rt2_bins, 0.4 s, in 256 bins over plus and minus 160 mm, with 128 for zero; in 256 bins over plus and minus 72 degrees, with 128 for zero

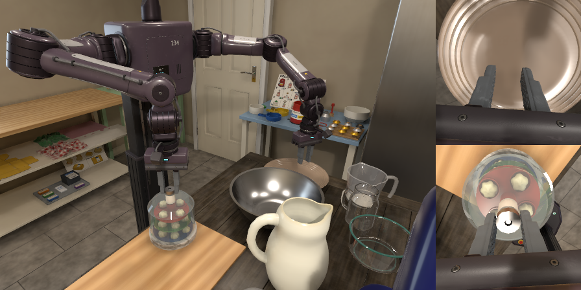R 453 -240 169, -1 0 -100, -68 -73 0, 28. L 557 326 89, 0 0 -100, -34 -94 0, 30. Base. Camera 1023 -602 618, -65 63 -43, 70 72 0

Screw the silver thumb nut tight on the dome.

0 128 128 128 128 128 45 204 128 128 128 128 128 128 187 128 128 128
